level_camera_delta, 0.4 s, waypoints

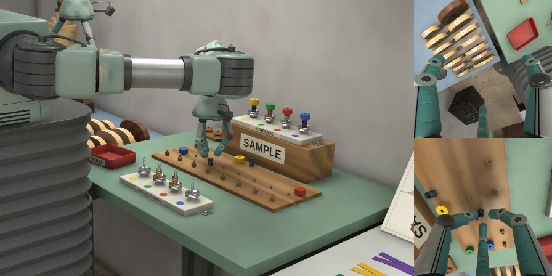R 27 506 1512, 0 100 0, -100 0 6, 23, tips 0 -19 147, 17 10 147, -17 10 147. L -345 299 1702, 0 100 0, 67 0 -75, 142, tips 0 82 147, 71 -41 147, -71 -41 147. Base. Camera 559, 1 30 95, 100 -4 0

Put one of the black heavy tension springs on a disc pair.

R504501505500474500501t500500500i500501500m500500500 L500500500 B500500500
